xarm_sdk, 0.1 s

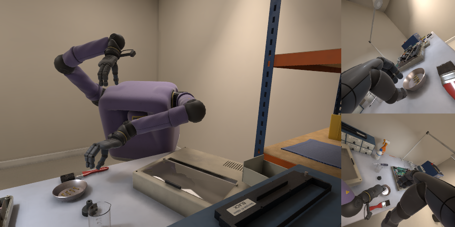R 476 8 368, 0 0 -100, 100 0 0, 83, tips 17 -11 104, 26 92 107, 7 92 107. L 621 16 74, 51 -14 -85, -82 21 -53, 23, tips 16 -21 106, 26 -60 107, 7 -60 107. Camera 1187 416 390, -96 -21 -18, -21 98 2
right.set_servo_cartesian([476.5, 7.7, 368.1, -179.8, 0.1, 90.0])
right.set_gripper_position(850)
right.move_thumb(16.7, -10.8, 104.2)
right.move_index(26.3, 91.7, 106.6)
right.move_middle(7.2, 91.8, 106.6)
left.set_servo_cartesian([621.4, 16.1, 74.5, -147.9, -0.6, -104.7])
left.set_gripper_position(239)
left.move_thumb(16.3, -20.9, 105.6)
left.move_index(26.3, -59.6, 106.7)
left.move_middle(7.2, -59.6, 106.7)

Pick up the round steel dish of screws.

right.set_servo_cartesian([476.4, 7.5, 368.1, -179.8, 0.1, 90.0])
left.set_servo_cartesian([621.3, 10.1, 73.0, -147.9, -0.6, -104.7])
left.set_gripper_position(231)
left.move_thumb(16.5, -21.1, 105.1)
left.move_index(26.3, -59.1, 106.0)
left.move_middle(7.2, -59.3, 106.4)
